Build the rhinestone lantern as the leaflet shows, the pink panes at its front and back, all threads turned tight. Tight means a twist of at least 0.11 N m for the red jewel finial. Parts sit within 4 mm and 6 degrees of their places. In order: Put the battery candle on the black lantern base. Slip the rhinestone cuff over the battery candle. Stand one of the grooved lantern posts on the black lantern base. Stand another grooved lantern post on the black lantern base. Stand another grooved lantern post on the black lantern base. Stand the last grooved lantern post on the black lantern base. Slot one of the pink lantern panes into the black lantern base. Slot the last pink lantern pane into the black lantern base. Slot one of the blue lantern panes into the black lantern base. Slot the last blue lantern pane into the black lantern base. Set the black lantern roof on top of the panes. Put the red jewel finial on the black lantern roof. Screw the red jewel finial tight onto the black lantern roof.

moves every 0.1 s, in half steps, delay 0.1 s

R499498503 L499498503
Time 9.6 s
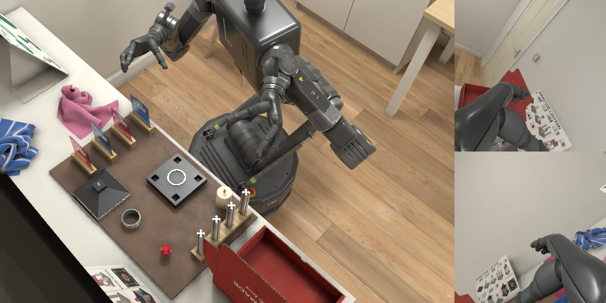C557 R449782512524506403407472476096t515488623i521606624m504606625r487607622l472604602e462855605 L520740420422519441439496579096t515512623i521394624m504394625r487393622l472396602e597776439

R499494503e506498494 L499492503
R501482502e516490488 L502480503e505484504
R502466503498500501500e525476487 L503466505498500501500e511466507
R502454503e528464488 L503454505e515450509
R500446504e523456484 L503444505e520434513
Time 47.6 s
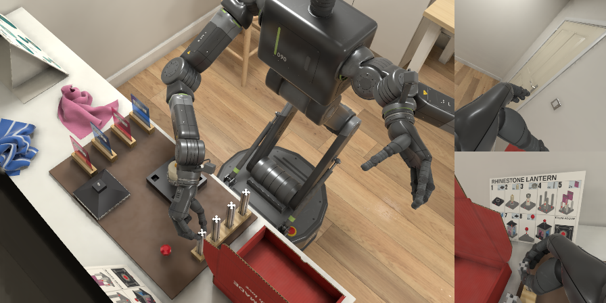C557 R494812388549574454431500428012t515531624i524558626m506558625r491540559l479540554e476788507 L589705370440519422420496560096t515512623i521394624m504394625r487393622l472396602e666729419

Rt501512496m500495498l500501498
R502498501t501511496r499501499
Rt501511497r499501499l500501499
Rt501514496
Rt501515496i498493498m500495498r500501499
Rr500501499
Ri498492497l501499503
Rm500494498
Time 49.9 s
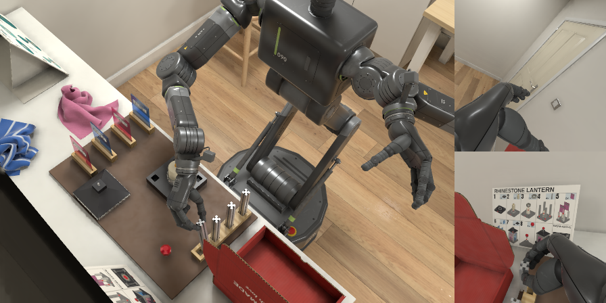C557 R492799393548574454431500428012t514531624i523558625m507558625r490542556l479539555e470783509 L589705370440519422420496560096t515512623i521394624m504394625r487393622l472396602e666729419

R447468582499500502500
R444480590e452496581
R444486590e456494586
R444492590e464494589
R441494593e469494593
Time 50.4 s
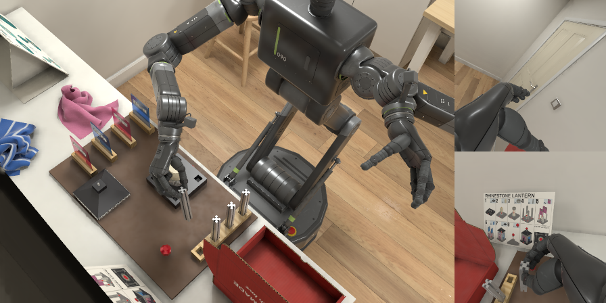C557 R478794415548575453431499428012t514531624i523558625m507558625r490542556l479539555e459782530 L589705371440519422421496561096t515512623i521394624m504394625r487393622l472396602e666730419

R441498593e473492596
R444502590500500500500e479490595
R444506590
R444512590
R449526582
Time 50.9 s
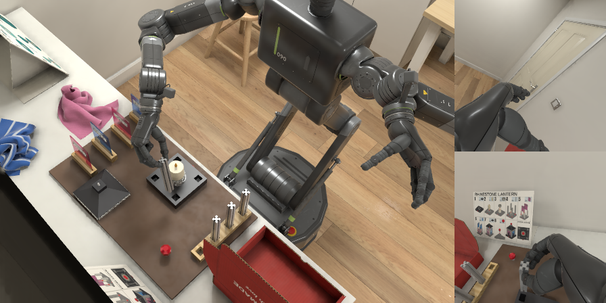C557 R463795438547575453430499428012t514531624i523558625m507558625r490542556l479539555e454780555 L589705371440519422421496561096t515512623i521394624m504394625r487393622l472396602e666730419

R457538568
R473542542
R486536520
R497522505
hold
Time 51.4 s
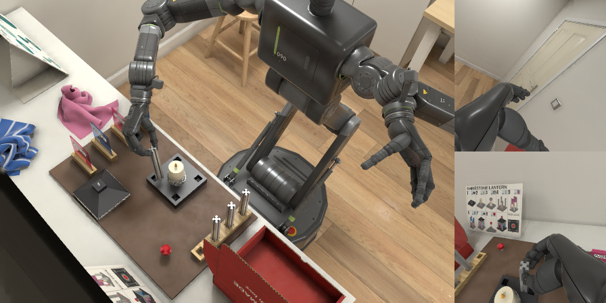C557 R457804448548575453431499428012t514531624i523558625m507558625r490542556l479539555e455780566 L589705371440519422420496560096t515512623i521394624m504394625r487393622l472396602e666730419

hold
R500500500
hold
R500500500500502500500
R497498500502504501500
R500498500505508503500
R500498500507510505500
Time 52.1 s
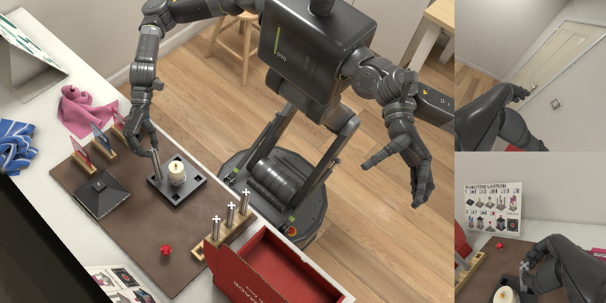C557 R456804448546575453429499429012t514531624i523558625m507558625r490542556l479539555e455780566 L589705371440519422420496560096t515512623i521394624m504394625r487393622l472396602e666730419

R501498498507512507500
R498498499509514509500
R498498499509514509500
R498500499510514507500
R498500499508512506500
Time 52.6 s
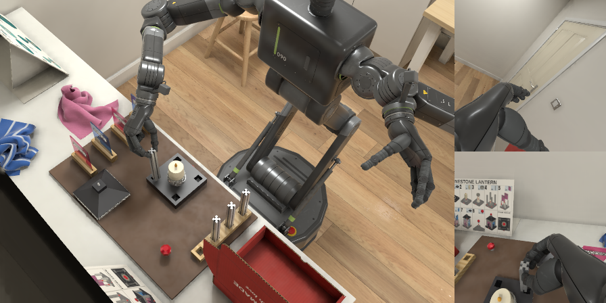C557 R456804447535581454422499438012t514531624i523558625m507558625r490542556l479539555e455781562 L589705371440519422420496560096t515512623i521394624m504394625r487393622l472396602e666730419

R500498500507508505500
R500498500503506502500
hold
hold
hold
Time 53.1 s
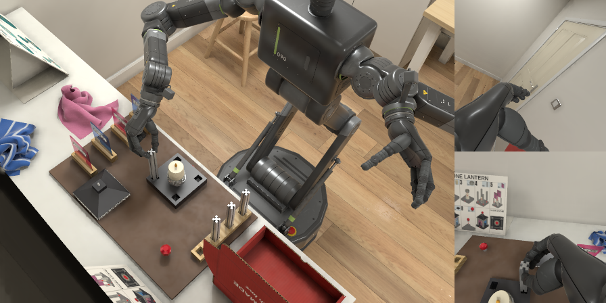C557 R456804447531584455418499443012t514531624i523558625m507558625r490542556l479539555e455782561 L589705371440519422420496560096t515512623i521394624m504394625r487393622l472396602e666730419

hold
hold
R497500500
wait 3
R500504503
R500508503
R500508503
R499508502
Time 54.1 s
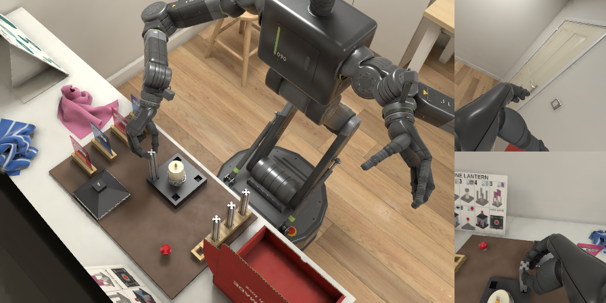C557 R456806447531584455418499443012t514531624i523558625m507558625r490542556l479539555e456782561 L589705371440519422420496560096t515512623i521394624m504394625r487393622l472396602e666730419

R499508502
R499508502
R500512500502500501500
R498516499
R498518499
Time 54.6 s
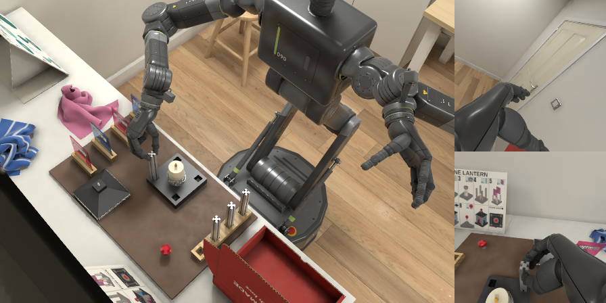C557 R456809447530584456418499443012t514531624i523558625m507558625r490542556l479539555e456783561 L589705371440519422420496560096t515512623i521394624m504394625r487393622l472396602e666730419

R500516500
R500510500
R500506500e497494500
Re497492500
hold
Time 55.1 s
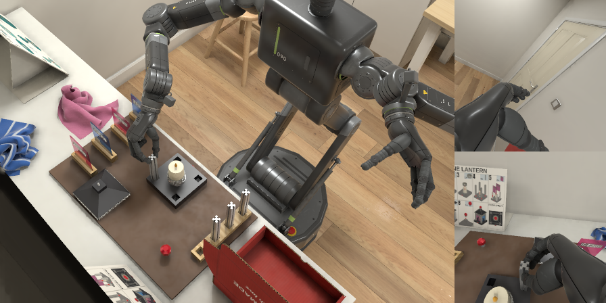C557 R456811447530584456418499443012t514531624i523558625m507558625r490542556l479539555e456783561 L589705371440519422420496560096t515512623i521394624m504394625r487393622l472396602e666730419

hold
hold
Rt501507498i499496499m500497499l500499501
Rt499500500i500499500m500499500l500500501
Rt500499500i500501500m500501500l500501500
Rt500498500i500501500m500502500l500501499
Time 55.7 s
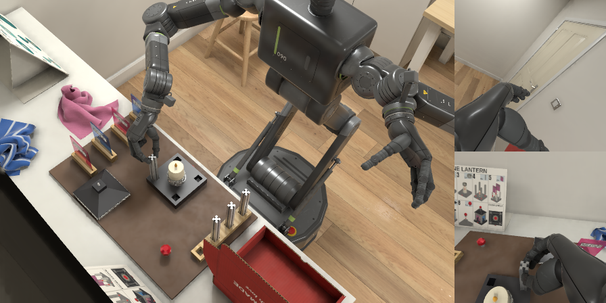C557 R456811447530584456418499443014t514530624i524559626m507558625r490542556l479539556e456783561 L589705371440519422420496560096t515512623i521394624m504394625r487393622l472396602e666730419

Rt500498500i500502500m500503500
Rt500498500i500503500m500504500
Rt501493500i500510500m500511500r500500503l501500502
Rt501490500i500512500m500513500r500499504
Rt501493500i500510500r500497505
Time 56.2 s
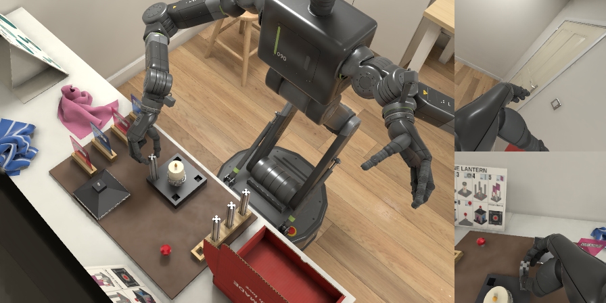C557 R456812447530584456418499443031t515523624i524569626m507569625r490542559l479540557e456783561 L589705371440519422420496560096t515512623i521394624m504394625r487393622l472396602e666730419

Rr500499506l500500502
hold
Rr500501503
Rr500500502l501500501
R499498502
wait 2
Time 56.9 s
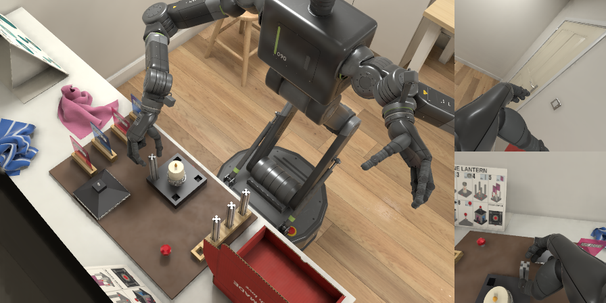C557 R456811447530584456418499443040t515519624i524574626m507574625r490540566l479540559e456783561 L589705371440519422420496560096t515512623i521394624m504394625r487393622l472396602e666730419

R499486502
R499468502
R505454493500498500500
R517446483
R538452461498494499500
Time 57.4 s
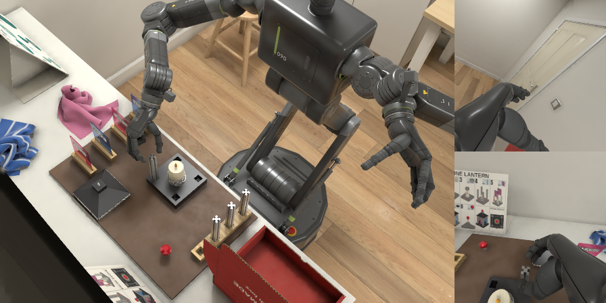C557 R458803446530584456418499442040t515519624i524574626m507574625r490540566l479540559e455781558 L589705371440519422420496560096t515512623i521394624m504394625r487393622l472396602e666730419

R561464438500492497500
R576480424500490497500
R581490417498490499500
R582500416497490498500e521512407
R583504417497490498500
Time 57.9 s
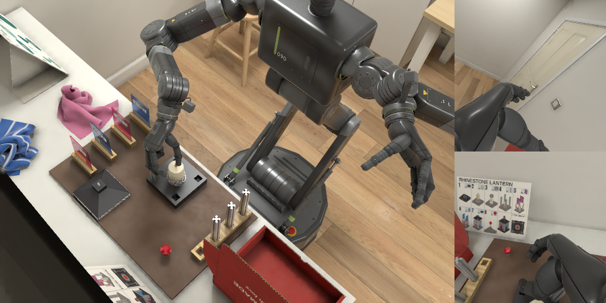C557 R476798427536583458424500435040t515519624i524574626m507574625r490540566l479540559e458784536 L589705370440519422420496560096t515512623i521394624m504394625r487393622l472396602e666730419

R582506419497490498500
R582506419497490498500
R580508422497492498500
R579510423497492498500e544500421
R566510434498492499500
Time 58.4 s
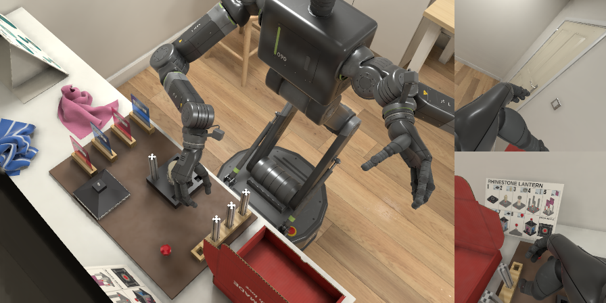C557 R498801406541582459429500429040t515519624i524574626m507574625r490540566l479540559e469786514 L589705370440519422420496560096t515512623i521394624m504394625r487393622l472396602e666729419

R548510453
R528508474498498499500
hold
hold
R498498503
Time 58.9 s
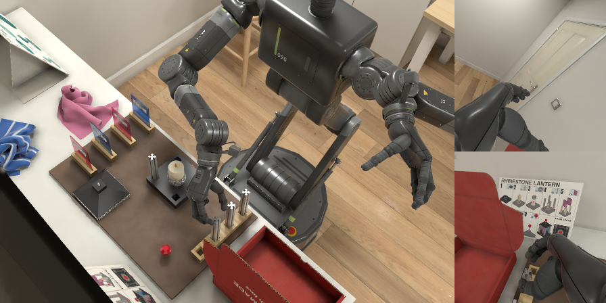C557 R505803399542581460431500427040t515519624i524574626m507574625r490540566l479540559e473786507 L589705370440519422420496560096t515512623i521394624m504394625r487393622l472396602e666729419

hold
Rt500503500i500496500m500497500
R498506503t500505500i500494500m500495500
R495514504i500494500m500495500
R495524504t500504500i500494500m500495500
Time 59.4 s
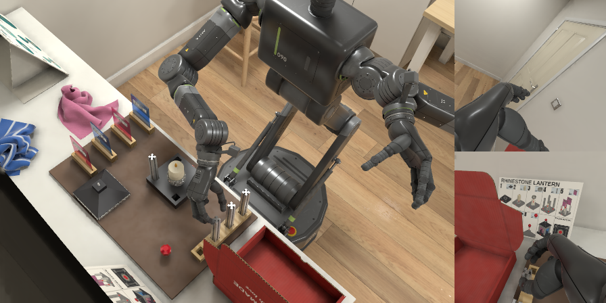C557 R505804399543581460431500427031t515524624i524569626m507569625r490540566l479540559e474787508 L589705370440519422420496560096t515512623i521394624m504394625r487393622l472396602e666729419

R498530503t500504500i500494500m500495500
R498532503i500494500m500495500
R498528503t500504500i500494500m500495500
R499518502t500504500i500494500m500495500
R499510502t500504500i500493500m500495500
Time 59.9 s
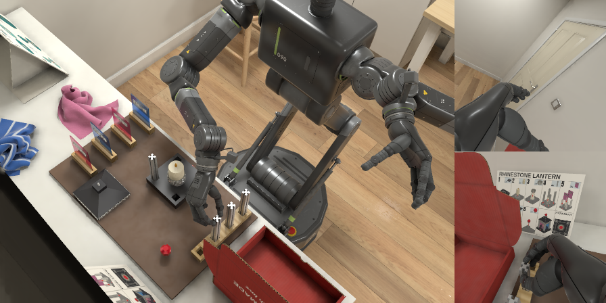C557 R505812399543581460431500427017t515529624i524560626m507562625r490540566l479540559e475790510 L589705370440519422420496560096t515512623i521394624m504394625r487393622l472396602e666729419

Rt500499500i500498499m500495500
Rm500494500
Rt500502500i500498499m500499500
Rt500512497i499493498m499497498r500500499l500500499
Rt501520494i498489497m499494496r500500497l500500497
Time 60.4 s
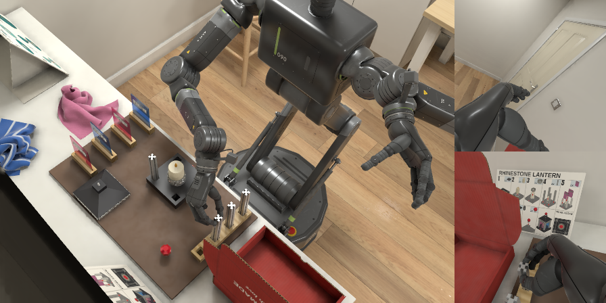C557 R505812399542581460431500427014t515528625i524557625m506557625r490540565l479540559e475790510 L589705370440519422420496560096t515512623i521394624m504394625r487393622l472396602e666729419

Rt502522493i497488496m499492496
Rt502520494r500500497l501500497
Rr500500497
Ri498487495l501501498
Rl501499501
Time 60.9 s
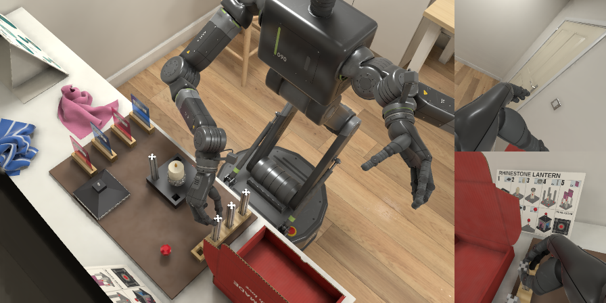C557 R505812399542581460431500427011t515530624i524557626m506556625r490540560l479540555e475790510 L589705370440519422420496560096t515512623i521394624m504394625r487393622l472396602e666729419

hold
hold
Ri497489496l501499502
hold
Rl501499502
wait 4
R500482503
R500464503
R499446502e488474489
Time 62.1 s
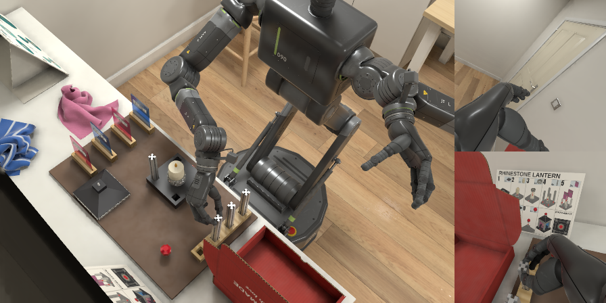C557 R505809399542581460431500427011t515530624i524557626m506557625r490540561l480537558e475789509 L589705370440519422420496560096t515512623i521394624m504394625r487393622l472396602e666729419

R493442507e483470493
R474448526
R454460548
R434476569
R423486581499500502500
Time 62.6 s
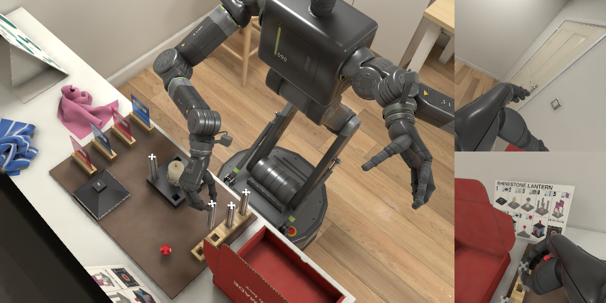C557 R497798407542581460431500428011t514531624i524557626m506557625r490540561l480537558e467785516 L589705370440519422421496561096t515512623i521394624m504394625r487393622l472396602e666729419

R420498585e454496592
R421504584e459492596
R427512578500500500500e470494591
R434518569e479498585
R455524546e489502561
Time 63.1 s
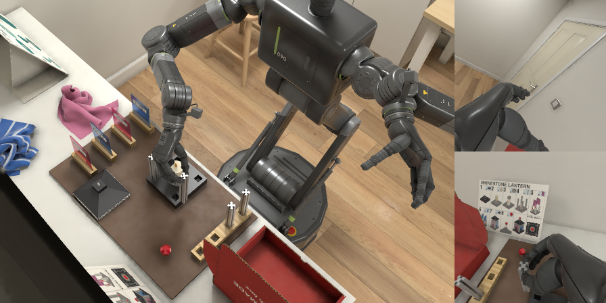C557 R477800428541581459431499428011t514531624i524557626m506557625r490540561l480537558e457784540 L589705371440519422421496561096t515512623i521394624m504394625r487393622l472396602e666730419

R474528526e497506535
R492520511e501506516
Re501502506
hold
R499498502500502500500
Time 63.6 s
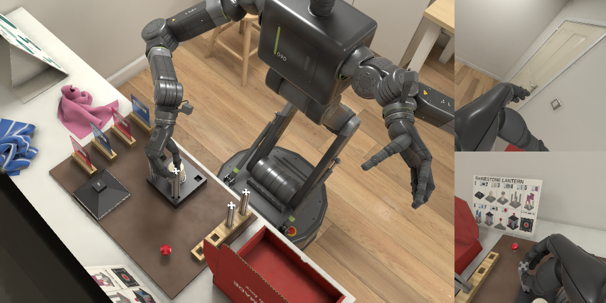C557 R474804431541581459431499428011t514531624i524557626m506557625r490540561l480537558e457785545 L589705370440519422420496560096t515512623i521394624m504394625r487393622l472396602e666730419

hold
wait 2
R497500500500502500500
R497500500500506497500
R497500500500510497500
R496498502500514497500
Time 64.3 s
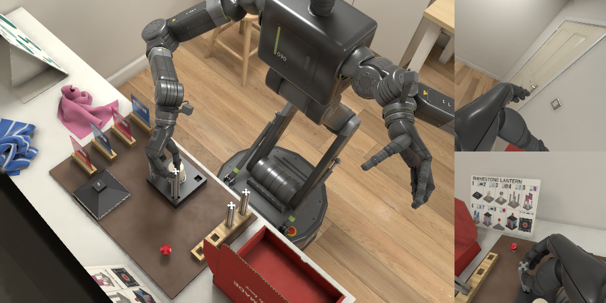C557 R474804431541581458428500430011t514531624i524557626m506557625r490540561l480537558e458786544 L589705370440519422420496560096t515512623i521394624m504394625r487393622l472396602e666730419

R496498502500516497500
R496498502501516496500
R497498500502514497500
R497500500501510498500
hold
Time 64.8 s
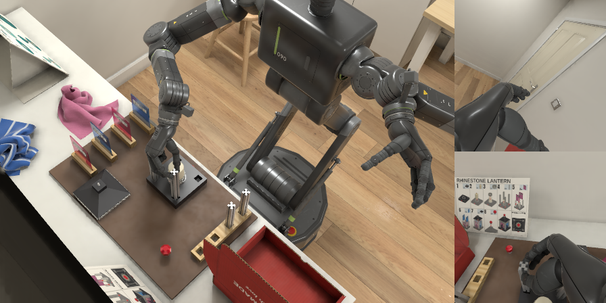C557 R473804431537580453420502440011t514531624i524557626m506557625r490540561l480537558e459788543 L589705371440519422420496560096t515512623i521394624m504394625r487393622l472396602e666730419

hold
hold
R498502503
R498508503
R498510503
R500508503
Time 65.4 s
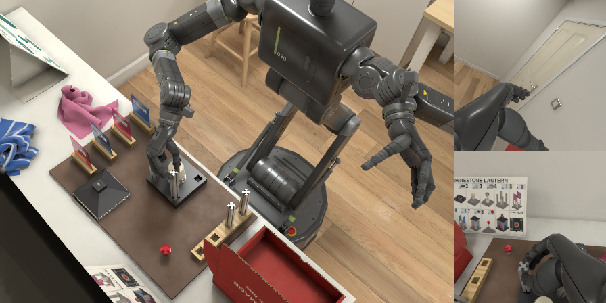C557 R473805431536580453419502441011t514531624i524557626m506557625r490540561l480537558e459788543 L589705370440519422420496560096t515512623i521394624m504394625r487393622l472396602e666730419

R499506502
R499508502
R499512502
R499516502500498500500
R499516502
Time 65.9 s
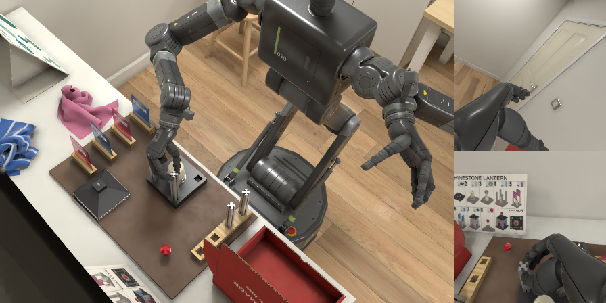C557 R473808431537580453419502441011t514531624i524557626m506557625r490540561l480537558e460790544 L589705370440519422420496560096t515512623i521394624m504394625r487393622l472396602e666730419

R499516502
R499512502
R497506500
hold
R499500502
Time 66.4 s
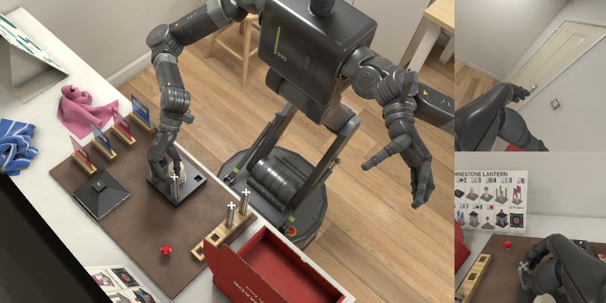C557 R473811431537580453420502440011t514531624i524557626m506557625r490540561l480537558e461791544 L589705370440519422420496560096t515512623i521394624m504394625r487393622l472396602e666730419

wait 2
Rt501510497i499494498m500496498l500499501
Rt501500500i500499500m500499500l500500501
Rt500499500i500501500m500501500l500501500
Rt500499500i500502500m500502500l500501499
Rt500498500i499502500m500503500
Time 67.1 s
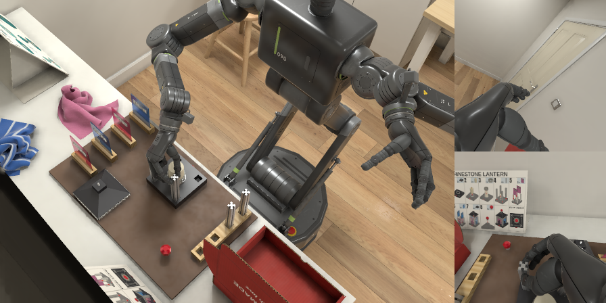C557 R473811431537580453420502440015t514529624i525559626m506558625r490540560l479538558e461791544 L589705371440519422420496560096t515512623i521394624m504394625r487393622l472396602e666730419

Rt500497500i499503500m500504500l501500500
Rt500493500i499511499m500510500r500500502l500500501
R499498502t500489500i500514499m500514500r500500503l500501501
Rt501493500r500500504
Rt501498500r500500502l500501501
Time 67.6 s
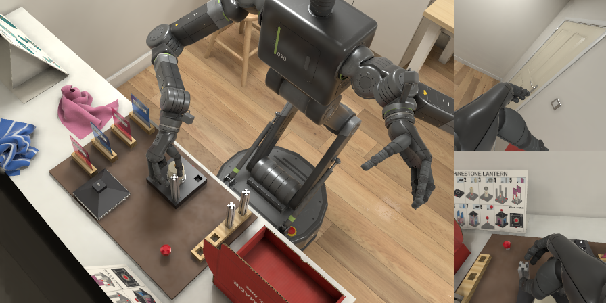C557 R473812431537580453420502440039t514519624i524573625m506572625r490540563l479538559e461791544 L589705370440519422420496560096t515512623i521394624m504394625r487393622l472396602e666730419

Ri500501500r500500502
Rr500500502
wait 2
R499498502
R499496502
R499488502
R499472502
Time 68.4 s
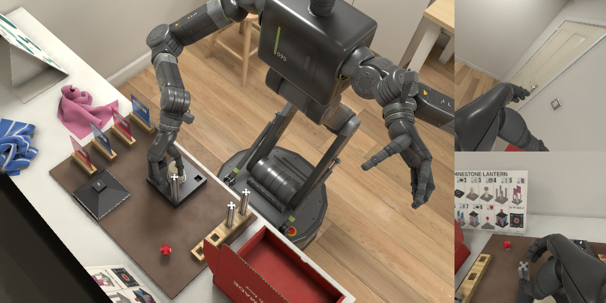C557 R473811431537580453420502440039t515520624i524574625m506574625r490540566l479539560e461790544 L589705370440519422420496560096t515512623i521394624m504394625r487393622l472396602e666730419

R503458500498498499500
R512450494e487478484
R534452483498494499500
R561460470498490499500
R581474459497486498500
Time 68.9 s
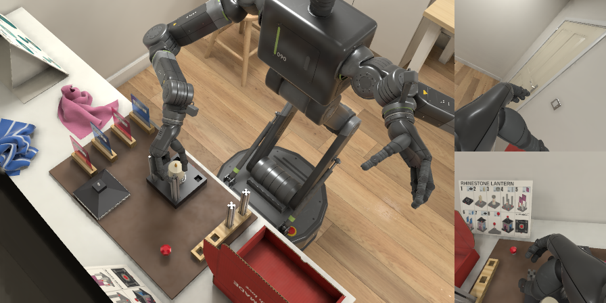C557 R480800427539579454422502437039t515520624i524574625m506574625r490540566l479539560e459787538 L589705371440519422420496560096t515512623i521394624m504394625r487393622l472396602e666730419

R591484454496484499500
R594492454496486499500
R591496454494488498500e532510437
R588502455496490499500e536508439
R587510456e541512438
